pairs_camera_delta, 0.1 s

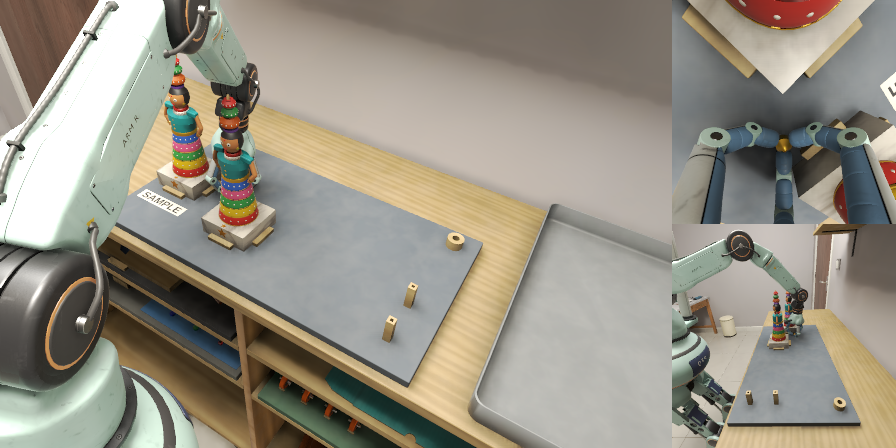R -233 -81 1059, -15 79 60, -95 -27 12, 13, tips 0 -15 133, 13 7 133, -13 7 133. Base. Camera 678, 7 -74 -67

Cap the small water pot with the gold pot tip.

position x=-1 y=+2 z=+1 rotation rx=-0.2 ry=-0.1 rz=+0.1 grip=-13 thumb thumb_x=+0 thumb_y=+6 thumb_z=-5 index index_x=-10 index_y=-5 index_z=-8 middle middle_x=+10 middle_y=-5 middle_z=-7 | base forward=+0 left=+0 turn_left=+0.0
